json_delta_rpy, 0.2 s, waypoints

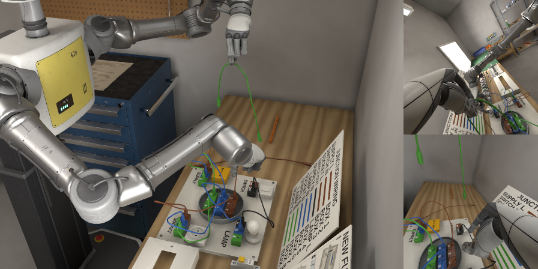R 670 22 201, -30 19 -93, 54 84 0, 14, tips 15 29 134, 16 72 136, 7 47 80, -11 43 71. L 596 179 466, 6 -27 -96, -23 93 -27, 0, tips 19 -46 123, 20 -58 124, 7 -49 67, -11 -47 60. Base. Camera 912 -895 966, -30 77 -56, 94 35 -3

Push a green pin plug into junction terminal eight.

{"right": {"position": {"x": 0.3, "y": 0.0, "z": 0.0}, "rotation": {"roll": 0.0, "pitch": 0.0, "yaw": -0.2}, "thumb": {"thumb_x": 0.1, "thumb_y": 0.8, "thumb_z": 0.0}, "index": {"index_x": -0.2, "index_y": -0.3, "index_z": -0.1}, "middle": {"middle_x": -0.2, "middle_y": 0.0, "middle_z": 0.2}, "ring": {"ring_x": 0.0, "ring_y": 0.0, "ring_z": 0.1}}, "left": {"position": {"x": -2.5, "y": -57.4, "z": 3.2}, "rotation": {"roll": -1.6, "pitch": -0.6, "yaw": -0.3}, "thumb": {"thumb_x": 2.0, "thumb_y": -16.0, "thumb_z": -8.0}, "index": {"index_x": 2.4, "index_y": 13.8, "index_z": -8.1}, "middle": {"middle_x": 0.0, "middle_y": 0.0, "middle_z": -0.1}, "ring": {"ring_x": 0.0, "ring_y": -0.1, "ring_z": 0.0}}}
